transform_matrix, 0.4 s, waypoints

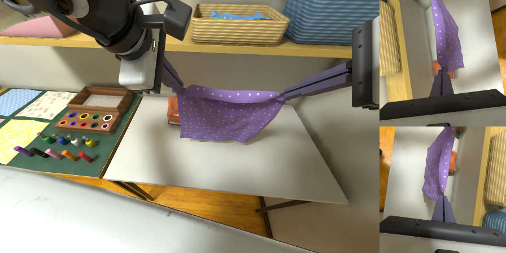R 466 -170 1160, 51 31 -80, 82 12 56, 2. L 425 122 1158, 57 -17 -81, -82 -12 -56, 2. Base. Head 14 52. Camera 143 18 1361, 60 15 -79, 24 -97 0
right matrix: -0.268 0.820 0.505 0.466 0.943 0.115 0.313 -0.170 0.198 0.560 -0.804 1.160; gripper: 0.002
left matrix: 0.004 -0.823 0.568 0.425 -0.979 -0.119 -0.165 0.122 0.203 -0.556 -0.806 1.158; gripper: 0.002
base: 0.000 0.000 0.000
head: 0.245 0.906

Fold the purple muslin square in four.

right matrix: -0.268 0.819 0.506 0.465 0.943 0.115 0.313 -0.170 0.198 0.561 -0.803 1.159; gripper: 0.000
left matrix: 0.005 -0.827 0.562 0.425 -0.979 -0.118 -0.165 0.122 0.203 -0.549 -0.810 1.158; gripper: 0.000
head: 0.237 0.903
